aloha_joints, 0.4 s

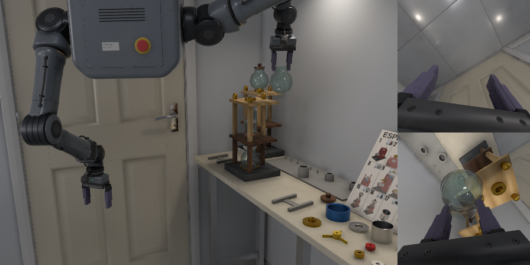R joints 34 117 -31 120 -69 18 109, 346 -537 1271, 26 0 -97, -3 100 -1, 49. L joints -33 3 -8 100 5 -67 -17, 199 215 746, 0 0 -100, 34 94 0, 94. Torso joints 583. Base. Camera -1199 -258 1357, 97 4 -22, 3 -100 -2
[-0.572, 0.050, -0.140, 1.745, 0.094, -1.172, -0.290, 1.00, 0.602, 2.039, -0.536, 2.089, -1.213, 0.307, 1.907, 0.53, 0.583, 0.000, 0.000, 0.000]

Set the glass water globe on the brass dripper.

[-0.573, 0.050, -0.140, 1.748, 0.093, -1.174, -0.290, 1.00, 0.153, 2.072, -0.028, 2.185, -1.168, 0.308, 2.326, 0.42, 0.582, 0.000, 0.000, 0.000]
